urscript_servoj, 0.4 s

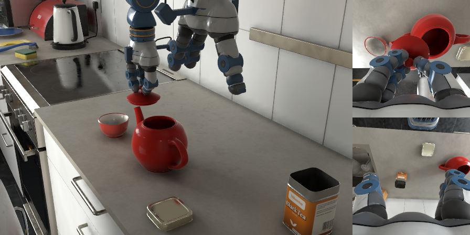R joints -21 20 -12 90 -16 75 -75, 466 -167 346, 0 0 -100, 0 100 0, 115, tips 0 -72 116, 15 70 117, -15 70 117. L joints -10 38 -11 86 -19 58 101, 540 201 198, 1 4 -100, 0 -100 -4, 6, tips 0 15 115, 16 -14 117, -16 -13 117. Torso joints 296. Camera 107 -660 528, 48 78 -40, 85 -52 0
servoj([-0.3703, 0.3423, -0.2056, 1.5758, -0.2866, 1.3042, -1.3099]) # right
rq_move(0) # right
set_thumb([0.000, -0.072, 0.116]) # right
set_index([0.015, 0.070, 0.117]) # right
set_middle([-0.015, 0.070, 0.117]) # right
servoj([-0.1692, 0.6625, -0.1929, 1.5006, -0.3298, 1.0045, 1.7653]) # left
rq_move(242) # left
set_thumb([0.000, 0.015, 0.115]) # left
set_index([0.016, -0.014, 0.117]) # left
set_middle([-0.016, -0.013, 0.117]) # left
set_torso([0.296])

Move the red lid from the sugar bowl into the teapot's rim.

servoj([-0.3709, 0.3413, -0.2054, 1.5766, -0.2867, 1.3041, -1.3092]) # right
servoj([-0.2624, 0.7580, -0.1933, 1.4737, -0.3271, 0.9766, 1.8790]) # left
rq_move(255) # left
set_thumb([0.000, 0.011, 0.113]) # left
set_index([0.011, -0.009, 0.114]) # left
set_middle([-0.011, -0.010, 0.115]) # left
